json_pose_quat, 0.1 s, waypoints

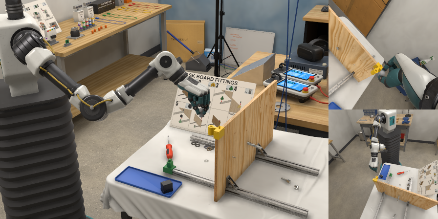R 543 -549 1122, 6 -12 -99, 78 -61 12, 0, tips 15 37 124, 16 58 125, 7 44 65, -10 42 58, -22 41 53. Base. Camera -103 -1890 1853, 32 84 -44, 93 -37 -3
{"arm": {"position": [0.543, -0.549, 1.122], "rotation": [0.069, 0.897, 0.437, 0.000], "gripper": 0.000, "thumb": [0.015, 0.037, 0.124], "index": [0.016, 0.058, 0.125], "middle": [0.007, 0.044, 0.065], "ring": [-0.010, 0.042, 0.058], "little": [-0.022, 0.041, 0.053]}, "base": [0.000, 0.000, 0.000]}

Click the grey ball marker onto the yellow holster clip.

{"arm": {"position": [0.582, -0.591, 1.129], "rotation": [0.056, 0.902, 0.427, 0.001], "thumb": [0.020, 0.071, 0.107], "index": [0.023, 0.024, 0.107], "middle": [0.006, 0.044, 0.065], "ring": [-0.010, 0.043, 0.058], "little": [-0.021, 0.041, 0.053]}}
